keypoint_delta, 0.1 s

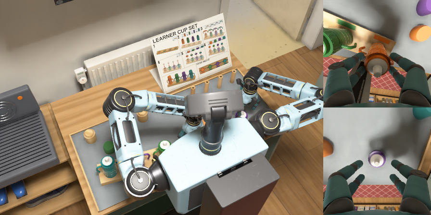R 356 1308 946, 0 100 0, 90 0 45, 60, tips 19 -38 131, 19 38 131, -19 38 131, -19 -38 131. L 98 1269 762, 0 100 0, 78 0 62, 54, tips 19 35 131, 19 -35 131, -19 -35 131, -19 35 131. Base. Camera 1403, -2 81 59, 100 3 0

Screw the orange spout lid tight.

R500500500496500498504500502t500500500i500500500r500500500 L500499500465501530535501472t500500500i500500500m500500500r500500500 B500500500
